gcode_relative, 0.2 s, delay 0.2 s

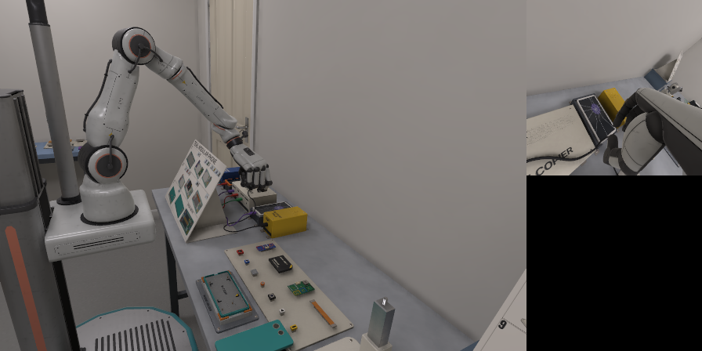R 579 5 115, 1 -3 -100, 48 -87 3, 7, tips 24 46 155, 25 87 157, 9 61 105, -14 57 94, -30 55 85. Base. Camera 96 -1029 590, 42 84 -33, 90 -44 4

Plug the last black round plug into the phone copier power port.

G91 G1 X10.8 Y31.6 Z1.9 A-0.6 B0.0 C7.5 S7.2
